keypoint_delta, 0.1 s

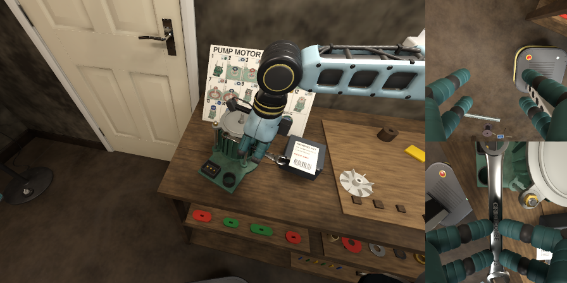R 107 368 290, 0 100 1, 55 0 83, 3, tips 19 -10 109, 19 10 109, -19 10 109, -19 -10 109. L -426 314 121, 0 100 1, 99 0 12, 56, tips 19 36 131, 19 -36 131, -19 -37 131, -19 36 131. Base. Head -7 49. Camera 558, 0 75 66, 100 0 0

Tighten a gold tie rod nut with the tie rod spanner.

R498501502503499504499499496t500506496i499490491m499489491r499511490 L498501502497501500506501501t500500500i500500500m500500500r500500500 B474469501 E500500
